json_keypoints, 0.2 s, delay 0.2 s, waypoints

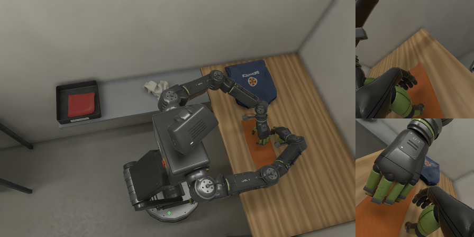R 627 -46 104, 1 2 -100, 17 99 2, 48, tips 15 15 124, 21 78 125, 4 78 125, -12 78 121, -28 80 109. L 521 -9 102, 1 1 -100, 1 100 1, 48, tips 15 -15 124, 21 -78 125, 4 -79 125, -13 -79 121, -28 -81 109. Base. Camera -164 -340 1477, 19 39 -90, 94 -34 5
{"right": {"points": [626.0, -48.1, 223.8, 621.2, -79.3, 103.2, 632.5, -12.2, 104.5], "thumb": [15.1, 15.3, 124.2], "index": [21.0, 78.3, 125.1], "middle": [4.0, 78.4, 125.4], "ring": [-12.4, 78.4, 121.4], "little": [-27.7, 80.4, 109.4]}, "left": {"points": [520.5, -10.2, 221.7, 521.4, 25.5, 102.1, 521.0, -43.0, 101.3], "thumb": [15.0, -15.1, 124.4], "index": [21.2, -78.5, 125.4], "middle": [3.7, -78.7, 125.1], "ring": [-13.0, -79.0, 121.5], "little": [-27.5, -81.0, 109.3]}, "base": [0.0, 0.0, 0.000]}

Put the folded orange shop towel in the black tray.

{"right": {"points": [627.9, -34.8, 224.2, 622.4, -67.6, 104.1, 633.6, -0.7, 104.4], "thumb": [15.2, 15.2, 124.3], "index": [21.0, 78.4, 125.0], "middle": [4.1, 78.0, 125.3], "ring": [-12.4, 77.7, 121.4], "little": [-27.6, 80.0, 109.3]}, "left": {"points": [515.5, -21.6, 222.0, 518.1, 13.9, 102.4, 514.1, -54.4, 101.6], "middle": [3.7, -78.7, 125.0], "ring": [-12.9, -79.2, 121.5], "little": [-27.5, -81.1, 109.3]}}
